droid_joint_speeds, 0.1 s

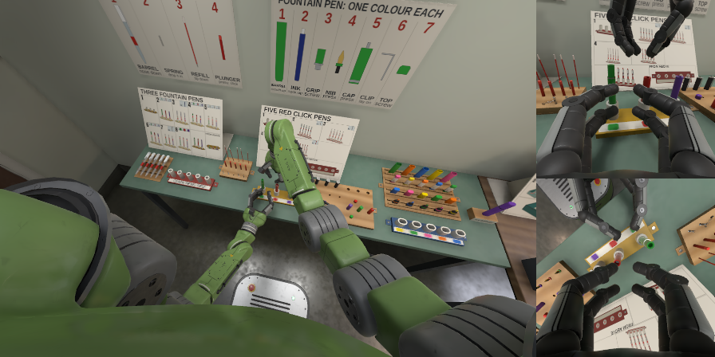R joints -31 28 19 54 136 125 110, 540 79 127, 1 0 -100, 54 84 1, 20, tips 18 -18 146, 18 18 147, -18 17 147, -18 -17 146. L joints -17 -20 2 73 5 40 68, 482 116 55, 99 -15 -2, -15 -99 0, 19, tips 19 17 145, 18 -17 145, -18 -18 146, -18 18 146. Torso joints 804. Base. Camera 98 17 838, 51 11 -85, 22 -98 0

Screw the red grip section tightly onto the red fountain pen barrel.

[0.34, -0.47, 0.38, 0.08, 0.02, 0.08, -2.43, 0.85, 0.000, 0.000, 0.000, 0.000, 0.000, 0.000, 0.000, 0.000, 0.000, 0.000, 0.000, 0.000, -0.45, 0.15, 0.05, -0.14, 0.70, 0.15, -0.65, 0.81, 0.000, 0.016, 0.007, 0.000, 0.000, 0.000, 0.000, -0.009, 0.007, 0.000, 0.000, 0.000, 0.000, 0.000, 0.000, 0.00]
